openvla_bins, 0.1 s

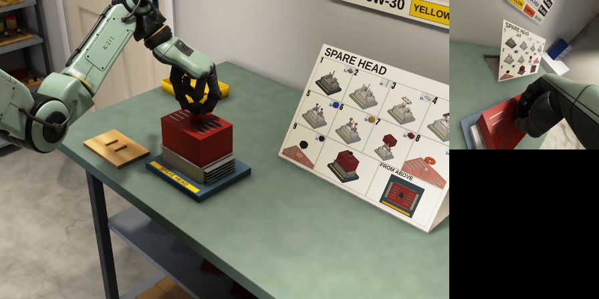R -67 -104 1295, 1 84 54, 96 14 -24, 27, tips 19 33 148, 31 79 150, 8 79 150, -13 51 67. Base. Camera 785, 0 -85 -53

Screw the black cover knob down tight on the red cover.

128 128 128 128 105 114 63 128 128 128 128 128 128 128 128 128 128 128 128 128 128 128
